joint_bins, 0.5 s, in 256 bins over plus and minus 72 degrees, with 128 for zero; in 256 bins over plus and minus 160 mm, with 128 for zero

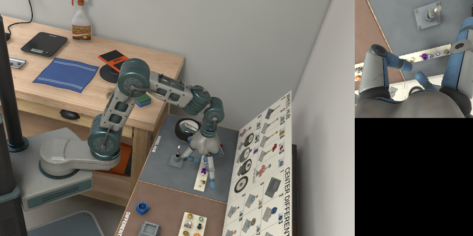R joints 28 3 11 106 -1 64 -17, 513 -257 85, -1 1 -100, 97 -22 -1, 16, tips 0 -18 127, 123 0 139, 0 18 127, -123 0 139. Torso joints 536. Base. Camera -200 -1043 1143, 46 63 -63, 86 -50 12

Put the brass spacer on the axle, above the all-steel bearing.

130 130 142 126 129 115 131 26 128 128 128 128 128 128 128 128 128 127 128 127 128 128 128 128
